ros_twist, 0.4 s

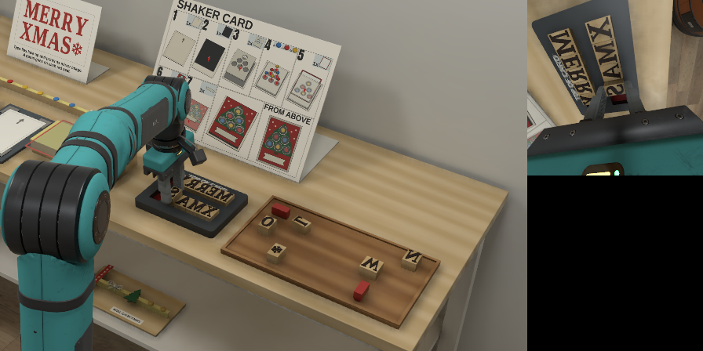R 671 304 844, 7 1 -100, -99 -10 -7, 33. Camera -375 -634 1923, 66 46 -59, 59 -81 4

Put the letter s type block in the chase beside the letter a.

twist: {linear: {x: 0.006, y: -0.005, z: -0.022}, angular: {x: -0.02, y: 0.17, z: 0.00}}
gripper: {position: 0.024}
